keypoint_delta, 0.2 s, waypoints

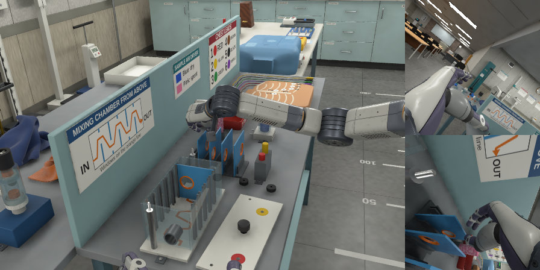R -19 534 1114, 17 76 63, -93 -8 35, 16, tips 15 31 124, 24 62 125, 6 63 125, -10 40 66, -21 39 60. L -32 307 296, -25 3 97, 92 31 23, 96, tips 15 12 123, 21 -106 124, 4 -106 125, -13 -107 122, -28 -104 102. Base. Camera 674, -2 45 89, 100 4 0

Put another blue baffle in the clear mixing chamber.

R500527499494498504507499499t500504500i500496500m500496500r500500500l500500499 L500500500 B500500500
